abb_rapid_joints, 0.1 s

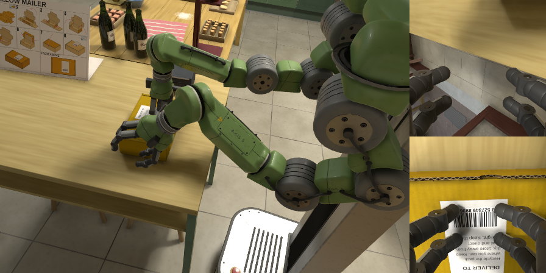R joints -18 9 68 31 49 -134 -32, 564 -45 868, 3 0 -100, -17 99 0, 36, tips 18 -26 146, 18 26 146, -18 26 146, -18 -26 146. L joints -2 -44 84 84 23 -102 43, 532 217 951, 63 13 -76, -75 -15 -65, 59, tips 18 38 147, 18 -38 147, -18 -38 147, -18 38 147. Torso joints 645. Base. Camera 219 668 1538, 17 -69 -70, -94 -33 9
T_ROB_R: MoveAbsJ [-17.7,8.9,68.0,30.6,49.3,-134.0,-32.4], vmax, fine, tool0;
T_ROB_R: g_MoveTo 36.3;
T_ROB_R: Set_thumb [18.5,-26.3,146.5];
T_ROB_R: Set_index [18.4,25.9,146.4];
T_ROB_R: Set_middle [-18.4,26.0,146.4];
T_ROB_R: Set_ring [-18.4,-25.8,146.5];
T_ROB_L: MoveAbsJ [-2.5,-43.9,83.8,83.8,22.6,-101.6,43.3], vmax, fine, tool0;
T_ROB_L: g_MoveTo 59.4;
T_ROB_L: Set_thumb [18.3,37.7,146.9];
T_ROB_L: Set_index [18.4,-37.7,146.7];
T_ROB_L: Set_middle [-18.4,-37.6,146.7];
T_ROB_L: Set_ring [-18.4,38.0,146.9];
Set_torso [645.5];
Set_base [0.0,0.0,0.0];

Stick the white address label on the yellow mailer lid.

T_ROB_R: MoveAbsJ [-17.6,8.9,67.1,30.8,48.8,-133.3,-33.1], vmax, fine, tool0;
T_ROB_R: g_MoveTo 36.2;
T_ROB_R: Set_index [18.4,25.9,146.6];
T_ROB_R: Set_middle [-18.4,26.0,146.5];
T_ROB_R: Set_ring [-18.4,-25.7,146.6];
T_ROB_L: MoveAbsJ [-2.5,-43.7,83.7,83.6,22.5,-101.5,43.3], vmax, fine, tool0;
T_ROB_L: g_MoveTo 59.9;
T_ROB_L: Set_thumb [18.3,37.9,147.0];
T_ROB_L: Set_index [18.4,-37.8,146.7];
T_ROB_L: Set_middle [-18.4,-38.5,146.6];
T_ROB_L: Set_ring [-18.4,38.4,146.9];
Set_base [0.2,0.0,0.0];
